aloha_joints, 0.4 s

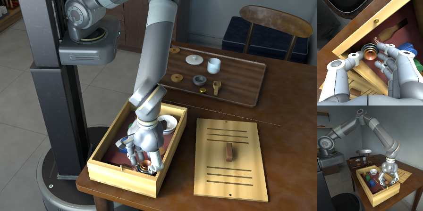R joints 26 53 -50 102 33 61 121, 307 -483 74, -3 3 -100, -56 83 4, 39, tips 0 -31 176, 30 26 178, 0 32 179, -30 26 177. Torso joints 731. Base. Camera 357 -1231 936, -1 77 -64, 100 2 1
[0.448, 0.931, -0.875, 1.778, 0.580, 1.072, 2.111, 0.26, 0.000, -0.031, 0.176, 0.030, 0.026, 0.178, 0.000, 0.032, 0.179, -0.030, 0.026, 0.177, 0.731, 0.000, 0.000, 0.000]

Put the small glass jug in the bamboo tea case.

[0.366, 0.846, -0.922, 1.832, 0.513, 1.099, 2.116, 0.25, 0.000, -0.031, 0.176, 0.030, 0.028, 0.177, 0.000, 0.030, 0.179, -0.030, 0.029, 0.178, 0.731, 0.000, 0.000, 0.000]
